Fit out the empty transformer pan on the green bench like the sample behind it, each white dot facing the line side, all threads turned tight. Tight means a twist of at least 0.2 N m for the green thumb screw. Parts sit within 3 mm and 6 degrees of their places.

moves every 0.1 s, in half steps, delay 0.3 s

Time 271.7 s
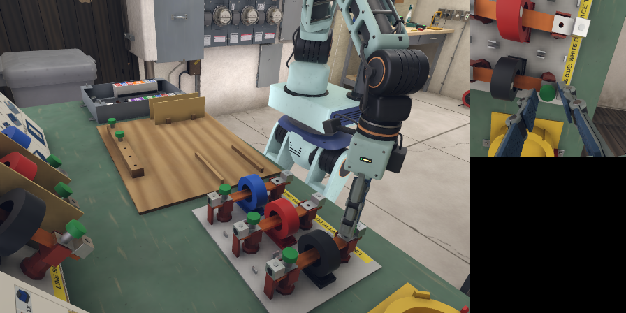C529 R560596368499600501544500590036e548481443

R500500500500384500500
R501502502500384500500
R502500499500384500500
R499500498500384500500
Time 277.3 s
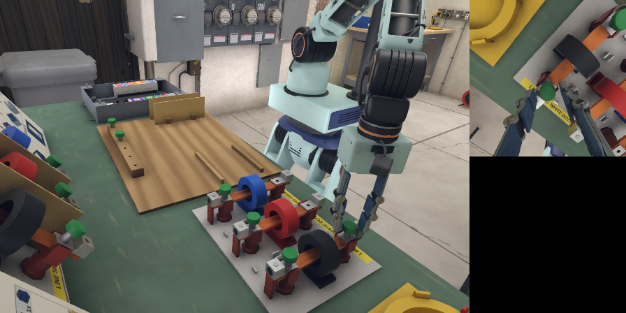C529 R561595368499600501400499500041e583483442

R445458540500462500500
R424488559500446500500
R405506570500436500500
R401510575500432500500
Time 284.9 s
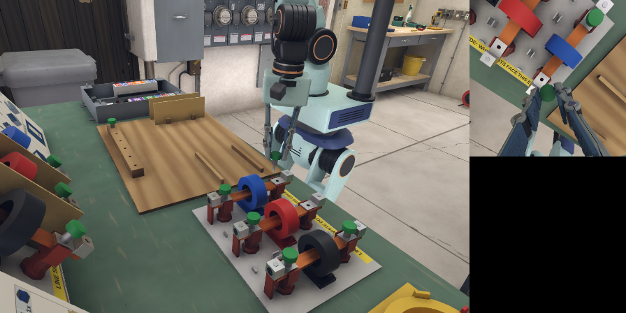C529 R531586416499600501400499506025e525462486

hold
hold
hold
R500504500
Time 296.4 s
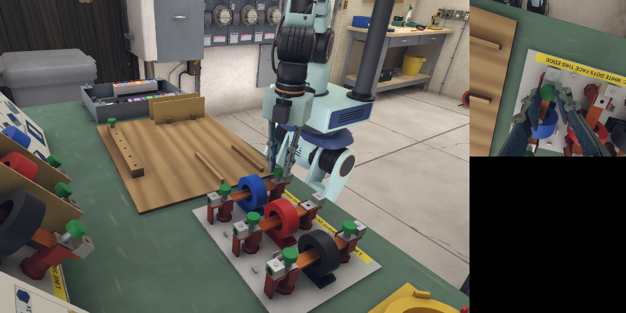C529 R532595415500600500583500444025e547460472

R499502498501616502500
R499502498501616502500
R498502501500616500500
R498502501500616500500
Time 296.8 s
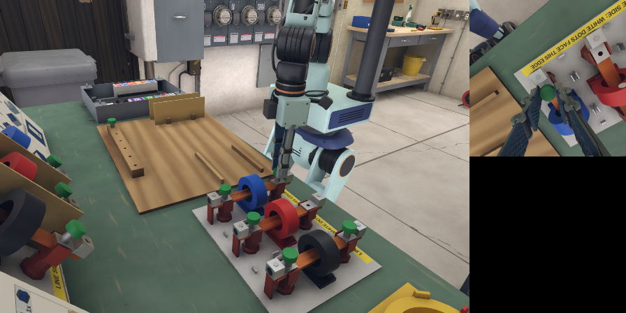C529 R532595415500600500510500401025e553459470

R498502501500616500500
R498502501501616502500
R500502500502618499500
R500502500500612500500
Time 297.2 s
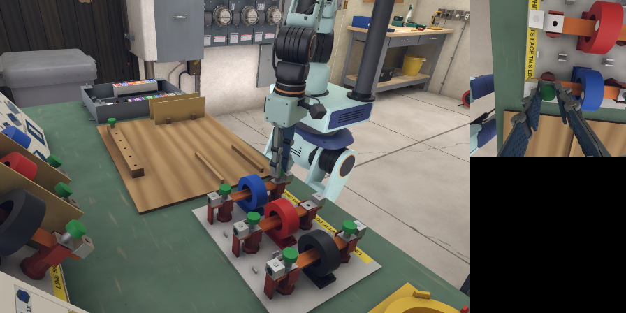C529 R532595415500600500431500428025e558460468

R500502500500588500500
R500502500500558500500
R500502500500528500500
hold
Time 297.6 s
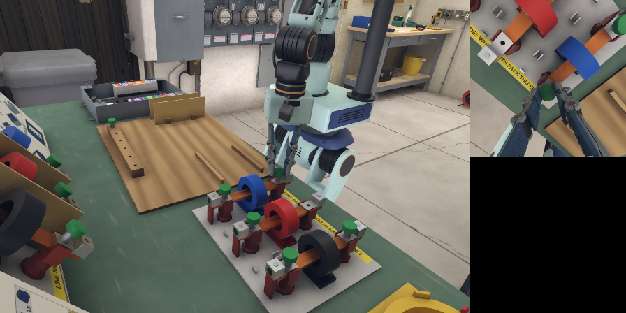C529 R532595415500600500400500505025e564461466

R500502500502502499500
hold
hold
R500502500500498500511
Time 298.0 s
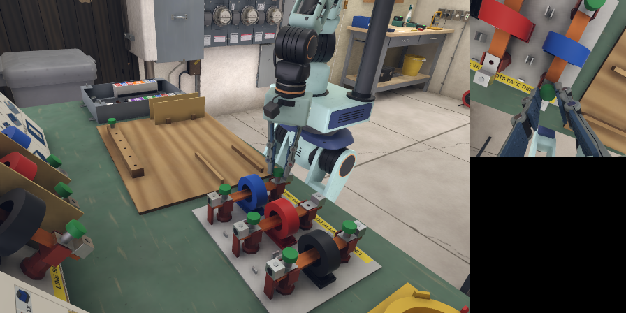C529 R532595415499600500405499532025e566461465

hold
hold
hold
R500500500500494500500
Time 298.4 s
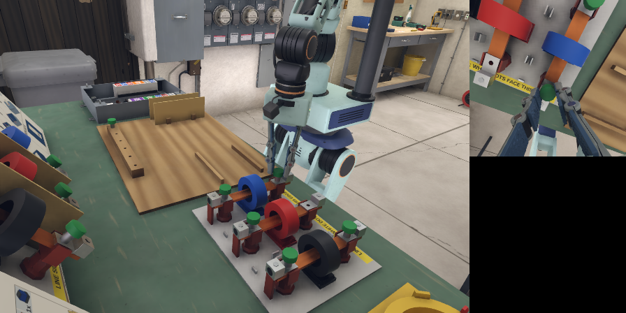C529 R532595415500600501405499533025e566461465

R500500500500464500500
R500498500500430500500
R501498502500404500500
R501500502500392500500
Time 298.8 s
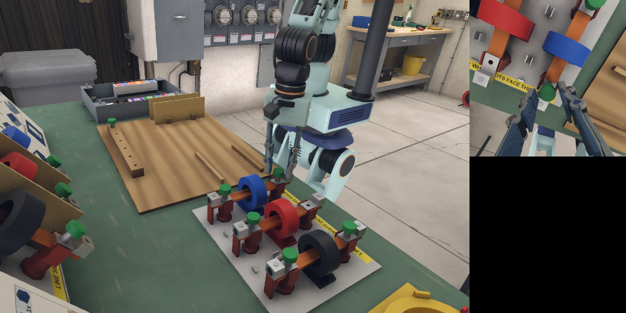C529 R532596415500600501405499531036e566461465

R500502500500386500500
R499500498500382500500
R500500500500382500500
R500500500499384498500
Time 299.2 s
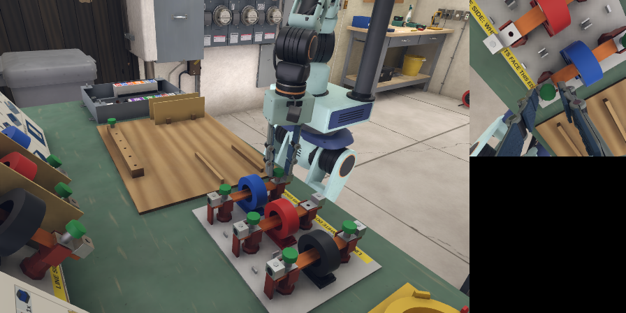C529 R532595415499600501405500467036e561460467

R500500500499384498500
R500500500500386500500
R500500500500384500500
R500500500500384500500
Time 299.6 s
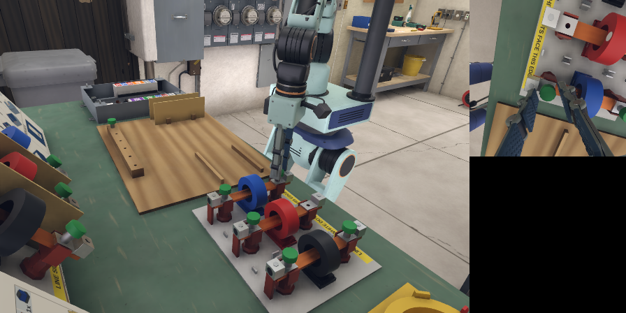C529 R532596415499600500465500406036e556460469

R500500500500384500500
R500500500500384500500
R500500500502384499500
R500500500500384500500
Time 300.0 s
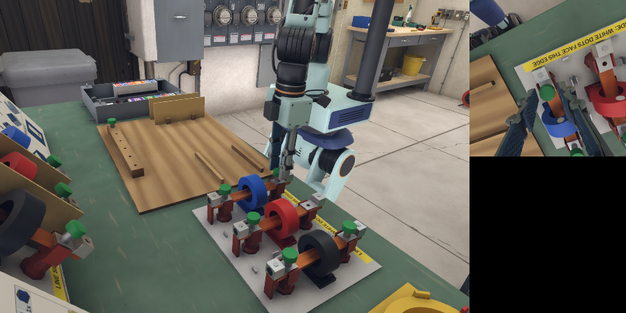C529 R532596415500600500549500413036e550459471

R500500500500384500500
R501500502500384500500
R500500500500386500500
R500500500500384500500
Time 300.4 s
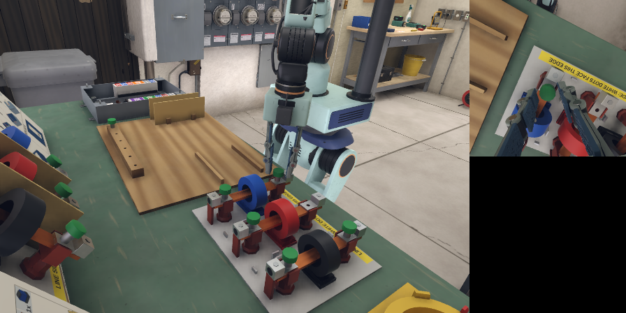C529 R532596415500600500598500481036e545460473

R500500500500384500500
R500500500500384500500
R500500500500384500500
R500500500500384500500
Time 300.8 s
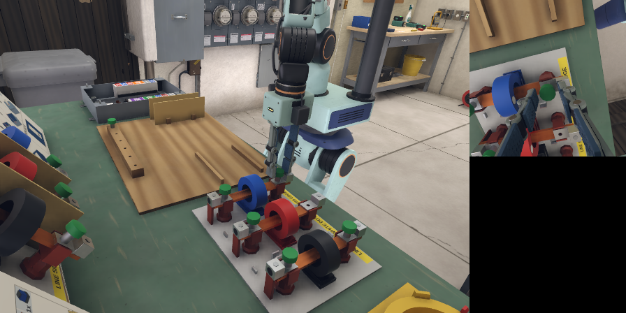C529 R532596415500600500578500562036e539461474

R500500500500384500500
R500500500500382500500
R500500500500384500500
R500502500500386500500
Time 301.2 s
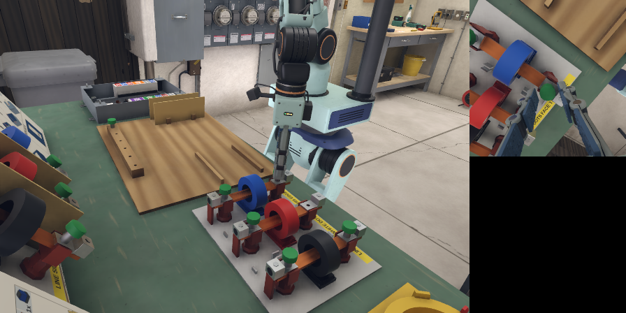C529 R532596415500600501503499600036e532462476

R500502500500384500500
R500500500500388500500
R500500500502412499500
R498500501500442500464e482510505
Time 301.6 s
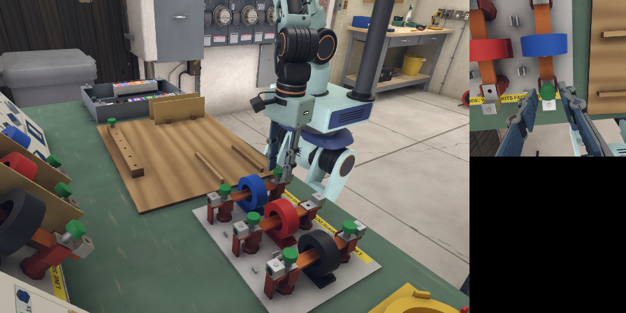C529 R532596415499600500426499567036e524465479

R500500500499472498500
hold
R500500500500500500500
hold
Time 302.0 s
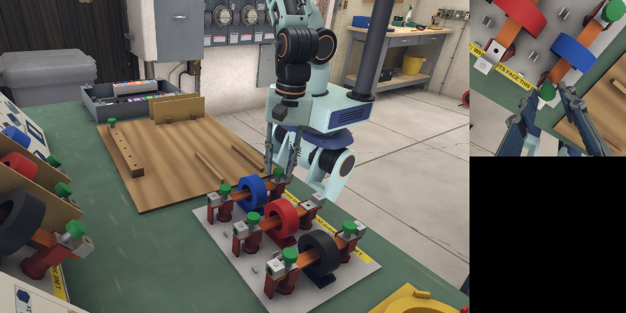C529 R532596415499600501400499508036e517469480

hold
R500500500500506500500
R500502500500536500500
R500502500500572500500
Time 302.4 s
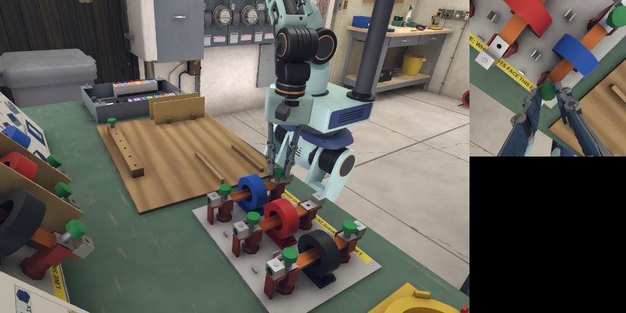C529 R532596415500600500400500504025e517469481

R500502500500598500500
R500502500500610500500
R500502500500614500500
R500502500500616500500
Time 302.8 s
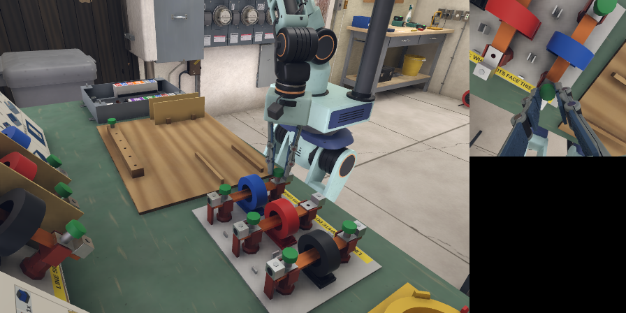C529 R532596415500600500405500530025e520467480

R500502500500618500500
R500502500500616500500
R500502500500616500500
R500502500500616500500
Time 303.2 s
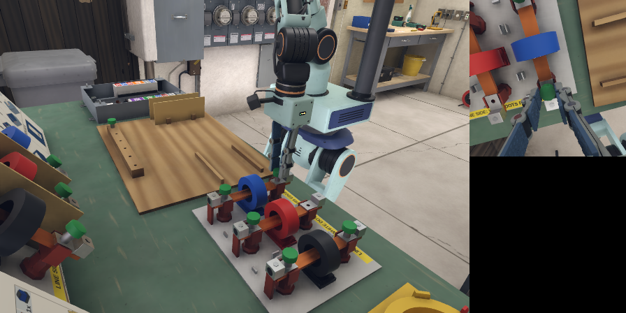C529 R532596415500600500459500591025e528464478

R500502500500616500500
R500502500500616500500
R500502500500616500500
R500502500500616500500
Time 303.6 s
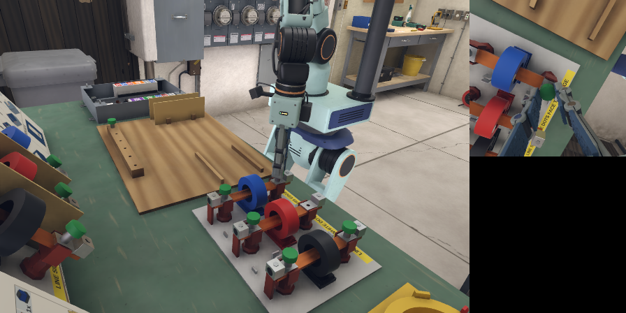C529 R532596415500600500543500590025e536461475

R500502500500616500500
R500502500502618499500
R500502500502616499500
R500502500500616500500
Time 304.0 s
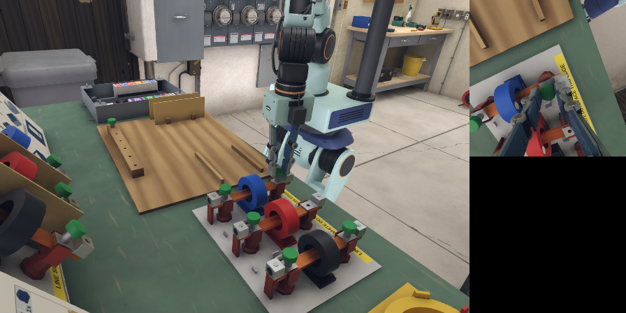C529 R532596415500600500597500526025e542460473

R500502500500616500500
R500502500500616500500
R500502500500616500500
R500502500500616500500
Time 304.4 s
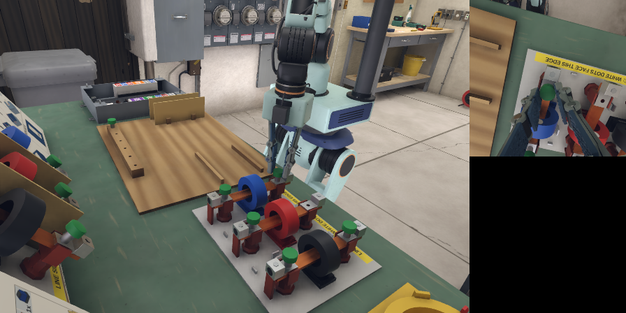C529 R532596415500600500582501443025e548460471

R500502500500616500500
R500502500500616500500
R500502500500618500500
R500502500500616500500
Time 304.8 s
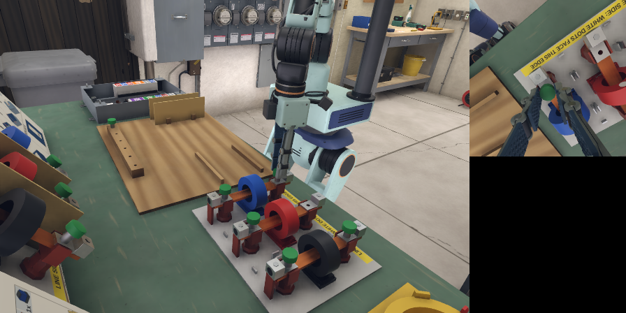C529 R532596415500600500509500400025e553460470

R500502500500616500500
R500502500500616500500
R500502500500616500500
R500502500500610500500
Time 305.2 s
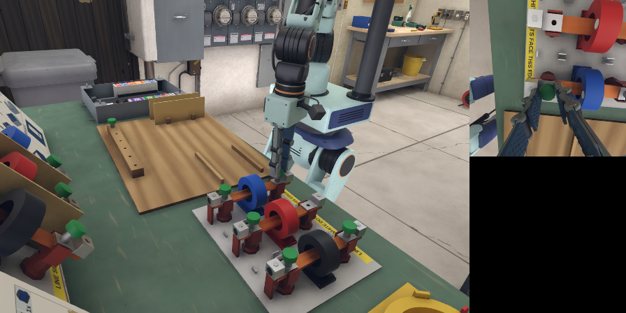C529 R532596415500600500430500429025e558460468

R500502500500586500500
R500502500500558500500
R499502498500530500500
hold
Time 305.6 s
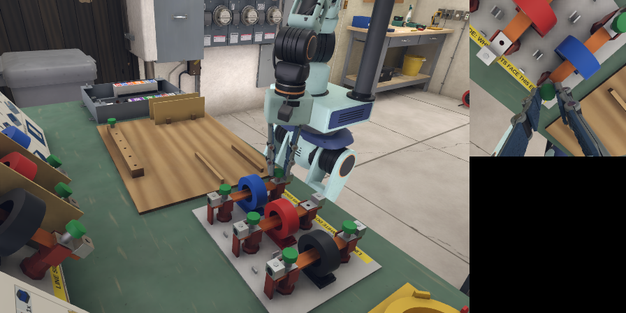C529 R532596415500600500400500506025e564461466

hold
R499502498500498500511
hold
hold
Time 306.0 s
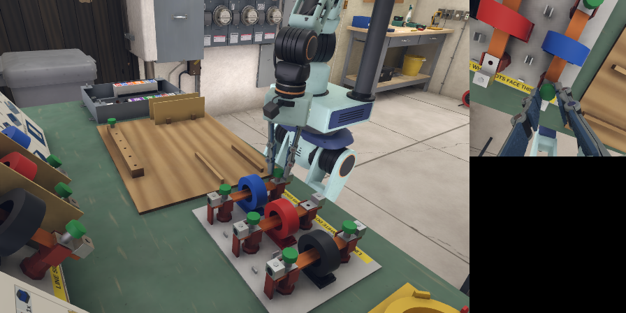C529 R532595415499600500406500533025e566461465

hold
R501500502500494500500
R500500500500466500500
R500500500500432500500
